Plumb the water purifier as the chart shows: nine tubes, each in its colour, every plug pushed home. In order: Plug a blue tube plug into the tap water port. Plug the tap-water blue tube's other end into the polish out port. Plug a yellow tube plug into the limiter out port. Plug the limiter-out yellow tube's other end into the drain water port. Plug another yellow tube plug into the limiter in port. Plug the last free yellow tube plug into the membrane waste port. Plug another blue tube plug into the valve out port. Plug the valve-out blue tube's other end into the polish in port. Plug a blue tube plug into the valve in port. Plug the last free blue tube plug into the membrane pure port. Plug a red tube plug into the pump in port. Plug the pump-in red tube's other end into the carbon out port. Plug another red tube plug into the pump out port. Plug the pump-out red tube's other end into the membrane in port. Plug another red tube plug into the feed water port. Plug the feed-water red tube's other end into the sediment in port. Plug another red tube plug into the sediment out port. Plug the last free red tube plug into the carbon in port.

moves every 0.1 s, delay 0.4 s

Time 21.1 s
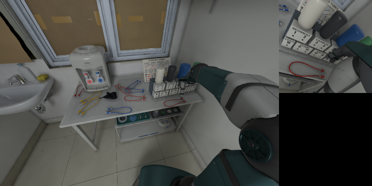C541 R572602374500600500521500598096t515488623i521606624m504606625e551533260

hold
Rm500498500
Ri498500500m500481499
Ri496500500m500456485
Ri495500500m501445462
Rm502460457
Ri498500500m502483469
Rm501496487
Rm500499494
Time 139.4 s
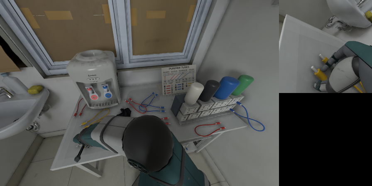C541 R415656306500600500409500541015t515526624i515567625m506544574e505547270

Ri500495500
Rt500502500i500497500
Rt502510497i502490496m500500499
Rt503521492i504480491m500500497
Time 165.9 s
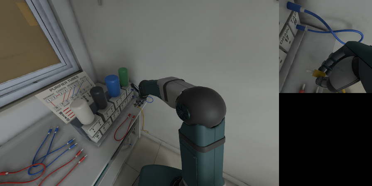C542 R494641374447583481556551565008t514534624i521558625m504557625e536542287

R495505504
R499502501
hold
hold
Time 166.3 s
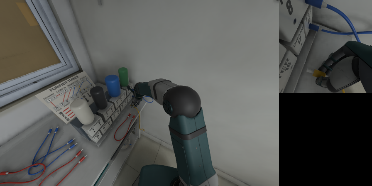C542 R487649380447582480554551567008t514534624i521558625m504557625e531548296

hold
R500499500500500500500
R501499500
hold
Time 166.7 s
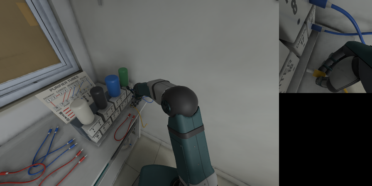C541 R486650381447582480554551567008t514534624i521558625m504557625e530549298

hold
hold
hold
hold
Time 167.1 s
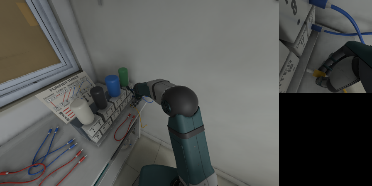C541 R487650381447583480554551567008t514534624i521558625m504557625e530549297

hold
hold
hold
hold
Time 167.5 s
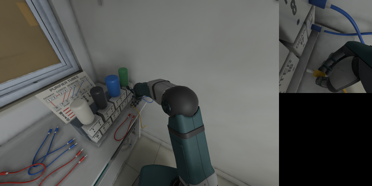C541 R487650381447583480554551567008t514534624i521558625m504557625e530549297

hold
hold
hold
hold
